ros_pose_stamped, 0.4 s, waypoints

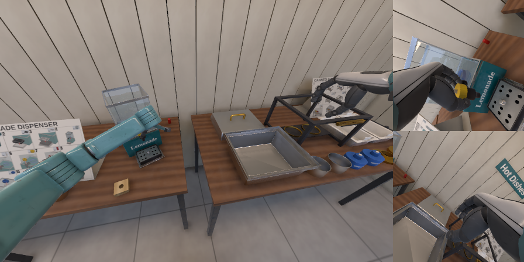R 553 -337 403, 30 8 -95, 92 25 31, 47, tips 15 16 125, 21 78 126, 4 78 125. L 613 332 184, 0 45 -89, -91 -38 -19, 42, tips 15 -18 124, 21 -75 126, 4 -76 126. Base. Head 6 40. Camera 156 10 603, 76 9 -65, 11 -99 0
right_pose: {position: {x: 0.5526, y: -0.3368, z: 0.4026}, orientation: {x: 0.600, y: 0.785, z: 0.122, w: 0.095}}
right_gripper: {position: 0.0470}
right_thumb: {thumb_x: 0.0148, thumb_y: 0.0158, thumb_z: 0.1246}
right_index: {index_x: 0.0215, index_y: 0.0778, index_z: 0.1258}
right_middle: {middle_x: 0.0039, middle_y: 0.0779, middle_z: 0.1252}
left_pose: {position: {x: 0.6130, y: 0.3317, z: 0.1845}, orientation: {x: -0.821, y: 0.522, z: 0.122, w: 0.197}}
left_gripper: {position: 0.0424}
left_thumb: {thumb_x: 0.0154, thumb_y: -0.0182, thumb_z: 0.1243}
left_index: {index_x: 0.0212, index_y: -0.0752, index_z: 0.1255}
left_middle: {middle_x: 0.0039, middle_y: -0.0761, middle_z: 0.1258}
base: {forward: 0.0000, left: 0.0000, turn_left: 0.000}
head: {pan: 0.112, tilt: 0.704}

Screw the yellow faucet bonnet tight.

right_pose: {position: {x: 0.5523, y: -0.3369, z: 0.4024}, orientation: {x: 0.600, y: 0.785, z: 0.122, w: 0.095}}
right_index: {index_x: 0.0215, index_y: 0.0777, index_z: 0.1258}
right_middle: {middle_x: 0.0039, middle_y: 0.0784, middle_z: 0.1249}
left_pose: {position: {x: 0.6130, y: 0.3316, z: 0.1844}, orientation: {x: -0.826, y: 0.513, z: 0.125, w: 0.195}}
left_gripper: {position: 0.0213}
left_thumb: {thumb_x: 0.0154, thumb_y: -0.0217, thumb_z: 0.1244}
left_index: {index_x: 0.0212, index_y: -0.0710, index_z: 0.1256}
left_middle: {middle_x: 0.0039, middle_y: -0.0712, middle_z: 0.1250}
